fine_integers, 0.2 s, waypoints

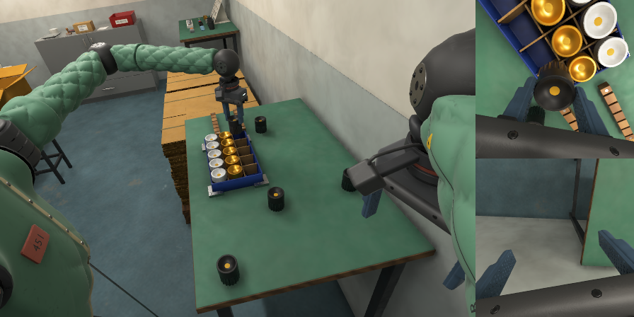R 654 -379 319, 0 0 -100, 0 100 0, 110. L 728 347 139, 0 0 -100, -49 87 0, 49. Base. Camera 396 -490 638, 29 74 -61, 89 -44 -12
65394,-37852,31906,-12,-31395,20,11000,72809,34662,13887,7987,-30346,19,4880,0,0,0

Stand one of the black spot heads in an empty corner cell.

65390,-37859,31896,-12,-31391,2,11000,74372,36408,13292,8001,-30392,-29,3892,0,3,4
